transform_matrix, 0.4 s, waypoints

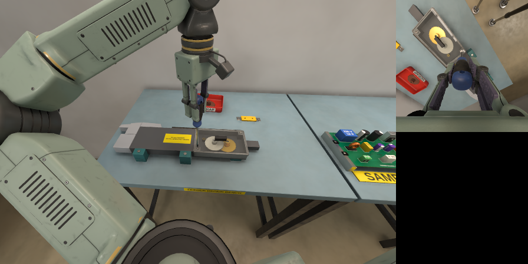R 547 -118 220, -1 0 -100, -51 86 1, 31. Base. Head -17 45. Camera 234 -24 458, 68 -21 -71, -29 -96 0
matrix: -0.858 -0.513 -0.006 0.547 -0.513 0.858 0.002 -0.118 0.004 0.005 -1.000 0.220; gripper: 0.031
base: 0.000 0.000 0.000
head: -0.296 0.786

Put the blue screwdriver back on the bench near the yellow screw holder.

matrix: -0.859 -0.512 -0.003 0.547 -0.512 0.859 0.005 -0.118 0.000 0.006 -1.000 0.245; gripper: 0.000
base: 0.000 0.001 0.000
head: -0.289 0.776
